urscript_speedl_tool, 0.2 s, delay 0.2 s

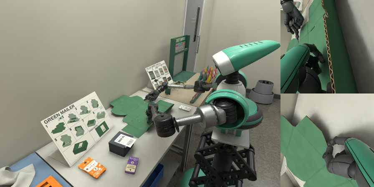R 53 699 1361, -72 3 -69, -32 87 38, 0, tips 33 78 95, 29 110 121, 6 40 64, -10 37 59, -22 37 54. L 67 757 1081, -32 94 11, -31 1 -95, 30, tips 16 -16 107, 16 -78 107, 6 -44 74, -10 -40 66, -22 -39 59. Base. Camera 758, 0 43 90, 100 1 0

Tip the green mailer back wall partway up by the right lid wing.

speedl(in_tool([-0.035, -0.039, 0.070, 0.17, -0.41, -0.10]), a=5) # right
rq_move(255) # right
set_thumb([0.000, 0.000, 0.000]) # right
set_index([0.000, 0.000, 0.000]) # right
set_middle([0.000, 0.000, 0.000]) # right
set_ring([0.000, 0.000, 0.000]) # right
set_little([0.000, 0.000, 0.000]) # right
speedl(in_tool([0.000, 0.000, 0.000, 0.00, 0.00, 0.00]), a=5) # left
rq_move(167) # left
set_thumb([0.000, 0.000, 0.000]) # left
set_index([0.000, 0.000, 0.000]) # left
set_middle([0.000, 0.000, 0.000]) # left
set_ring([0.000, 0.000, 0.000]) # left
set_little([0.000, 0.000, 0.000]) # left
set_base([0.000, 0.000, 0.00])
